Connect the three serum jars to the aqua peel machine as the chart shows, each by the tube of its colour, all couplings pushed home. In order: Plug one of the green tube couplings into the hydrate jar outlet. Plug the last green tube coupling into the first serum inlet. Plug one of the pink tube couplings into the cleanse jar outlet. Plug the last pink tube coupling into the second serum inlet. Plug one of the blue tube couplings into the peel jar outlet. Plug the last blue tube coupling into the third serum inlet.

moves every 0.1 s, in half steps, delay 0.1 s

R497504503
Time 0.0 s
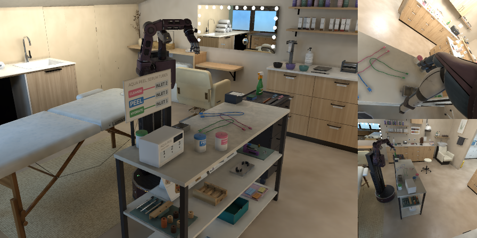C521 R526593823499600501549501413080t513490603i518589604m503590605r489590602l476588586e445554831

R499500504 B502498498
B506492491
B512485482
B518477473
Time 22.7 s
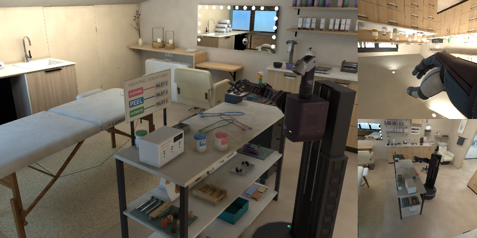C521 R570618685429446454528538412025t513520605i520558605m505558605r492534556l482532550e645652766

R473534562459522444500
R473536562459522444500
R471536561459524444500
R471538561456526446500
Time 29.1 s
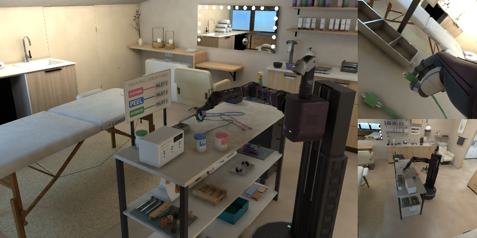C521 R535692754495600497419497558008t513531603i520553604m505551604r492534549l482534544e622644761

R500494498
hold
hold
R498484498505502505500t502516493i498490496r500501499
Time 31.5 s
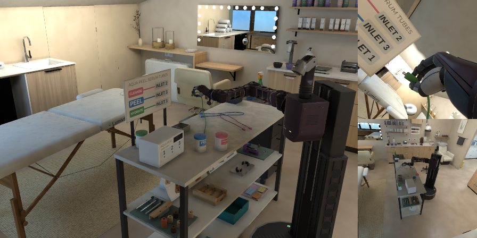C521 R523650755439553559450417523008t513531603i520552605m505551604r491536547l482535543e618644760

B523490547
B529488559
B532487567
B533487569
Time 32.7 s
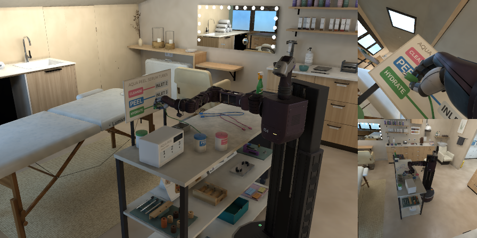C521 R468650695422553533445417503008t513531603i520552605m505550604r491536547l482535543e555644735

hold
hold
hold
hold
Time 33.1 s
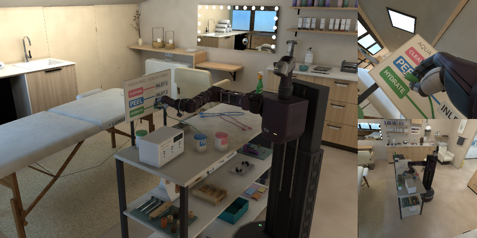C521 R468651695422554533444417503008t513531603i520552605m505550604r491536547l482535543e555644735

R500492498507496506500
R495486497514494513500
R488476497523488525500
R482470498534480534500
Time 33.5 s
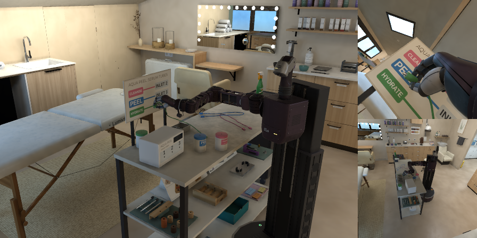C521 R466648694417544534452413494008t513531603i520552605m505550604r491536547l482535543e556645735

R478470499543474536500
R473478500550470535500
R471488500553466530500
R469498502558466525500
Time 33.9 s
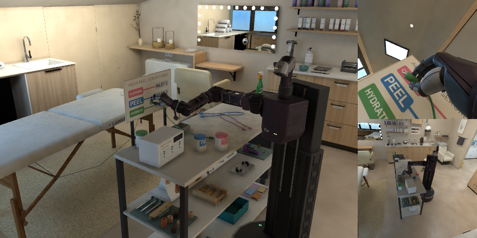C521 R460642694404513525477412459008t514531603i520552605m505550604r491536547l482535543e558645737

R469510502560466517500
R471522502563468511500
R471534502565472504500
R471544502566478500500
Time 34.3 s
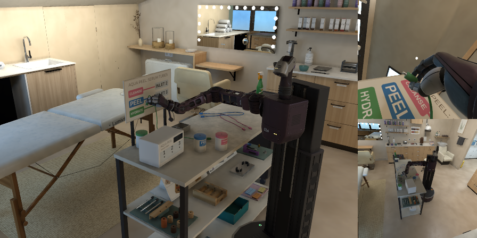C521 R454646694400498506497436423008t514531603i520553605m505550604r491536547l482535543e558646737

R471556502567482494500
R474566498569486492500t500516494m500493497
R478574499568490490500
R482574498560494488500
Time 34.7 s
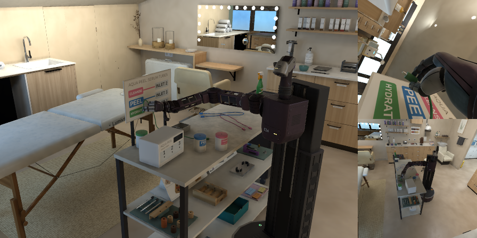C521 R448661695400503495504482402008t513530603i520552605m506550604r491536547l482535543e554646733

R488558499547498490500
R492538498532500493500e484486486
R498518498e490486492
Rt500514494i498491497m499494497
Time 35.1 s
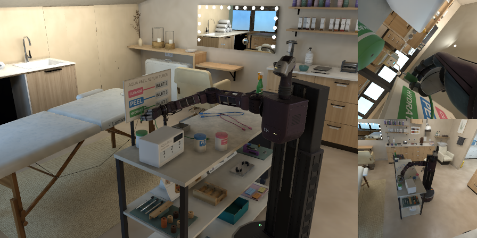C521 R446668695400508496504500400008t513530603i520552605m506550604r491536547l482535543e551645730

Rt499510496i499493498m500496498r500500499
R502498498502500500500
hold
hold
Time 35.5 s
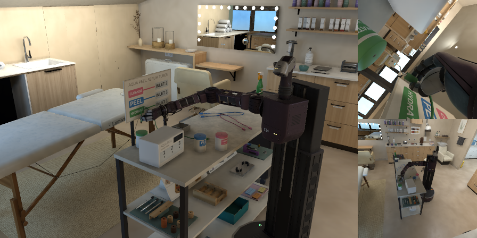C521 R446668695400508496504501400009t513530603i520552605m506551604r491536547l482535543e551644730

hold
hold
hold
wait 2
Rt501511497
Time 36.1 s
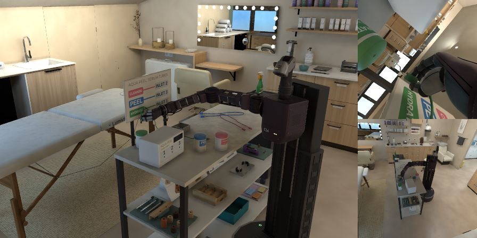C521 R446668695400508496504501400009t513530603i520552605m506551604r491536547l482535543e551644730

hold
R502500498
R502506498498500500500
R500516500
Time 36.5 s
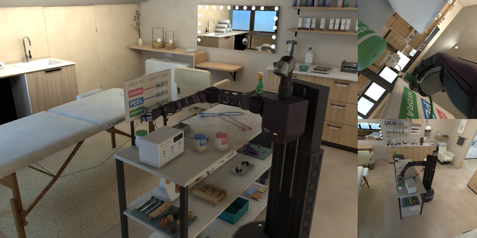C521 R446668695400508496504501400009t513530604i520552605m506551604r491536547l482535543e551645730

R498528502496500501500
R496536501496500501500
R496534499496500501500
R498524500t501512495
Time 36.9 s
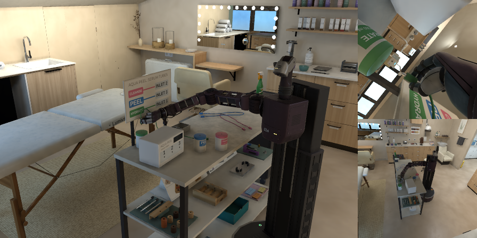C521 R445674695400508496504498400009t513530604i520552605m506551604r491536547l482535543e549648728

R500512500t501511496
R502504498
hold
hold
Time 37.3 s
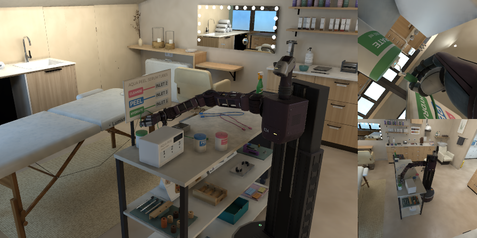C521 R444677695400508496504497400009t513530604i520552605m506551604r491536547l482535543e549649727

hold
R502512498
R502524498
R500528498498500498500
R500522498
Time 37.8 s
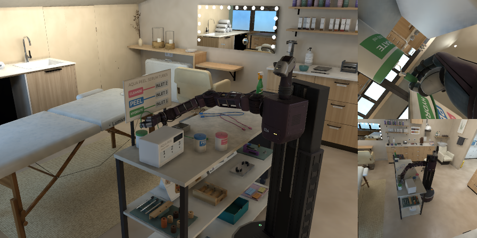C521 R444680695400508496504497400009t513530604i520552605m506551604r491536547l482535543e548650726

R502516498500500500500
R504512499
R504510501
R502510500
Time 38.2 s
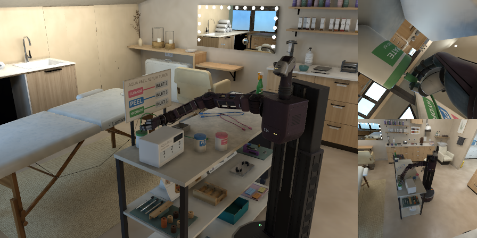C521 R444683695400508496504497400009t513530604i520552605m506551604r491536547l482535543e548652725

R502512500
R502512500t502513495i498492497m499495498
Rt503515494i498491497m499493497
R502510502t504517493i499490497m499492497
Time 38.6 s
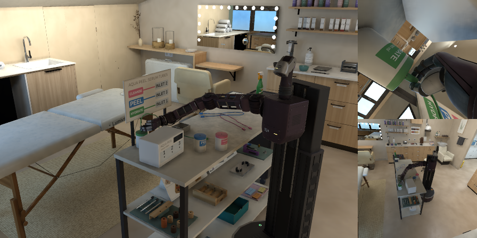C521 R445684695400508496504496400008t512530603i519552605m505551604r491536547l482535543e547653724

Ri499490497
hold
hold
hold
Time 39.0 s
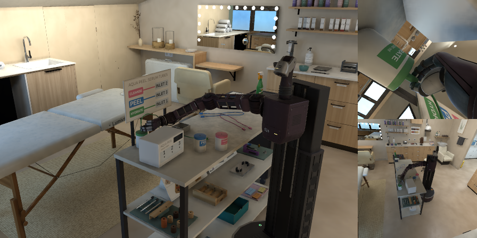C521 R445685695400508496504496400008t512531603i519553605m505551604r491536547l482535543e547653724

hold
R498518500
R498526500
R498524500
